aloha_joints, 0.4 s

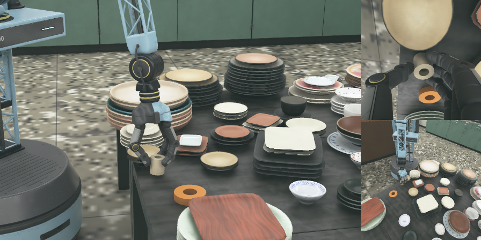R joints -12 56 -4 111 -5 6 -39, 679 68 56, 14 -5 -99, 59 80 4, 38, tips 0 -26 175, 30 17 176, 0 35 179, -30 19 176. Torso joints 301. Camera 1668 -1255 779, -53 78 -34, 83 56 0
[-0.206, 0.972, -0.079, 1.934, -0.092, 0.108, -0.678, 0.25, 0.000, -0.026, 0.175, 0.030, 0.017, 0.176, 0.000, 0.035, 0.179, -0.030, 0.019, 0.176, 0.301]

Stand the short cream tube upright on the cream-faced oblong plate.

[-0.208, 0.834, -0.063, 1.948, -0.108, 0.241, -0.689, 0.15, 0.000, -0.013, 0.171, 0.030, 0.016, 0.176, 0.000, 0.017, 0.175, -0.030, 0.015, 0.175, 0.301]
